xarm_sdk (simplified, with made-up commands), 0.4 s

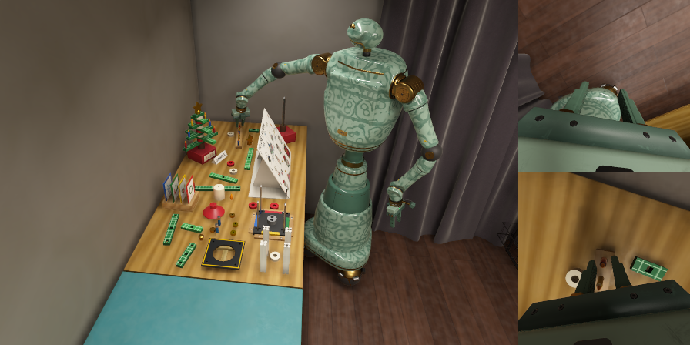R 202 -747 830, -7 -22 -97, -94 35 -1, 28. L 26 338 580, -4 19 -98, 100 2 -4, 54. Base. Camera 1623 943 1954, -57 -60 -56, -73 68 0
right.set_servo_cartesian([202.1, -747.4, 829.7, -179.6, -13.3, -110.4])
right.set_gripper_position(215)
left.set_servo_cartesian([26.0, 338.3, 580.5, -177.5, -11.1, 90.5])
left.set_gripper_position(416)
base.move(0.0, 0.0, 0.0)

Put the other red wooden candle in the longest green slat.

right.set_servo_cartesian([202.6, -747.8, 815.9, -179.4, -13.5, -110.4])
left.set_servo_cartesian([26.0, 338.4, 580.5, -177.5, -11.1, 90.5])
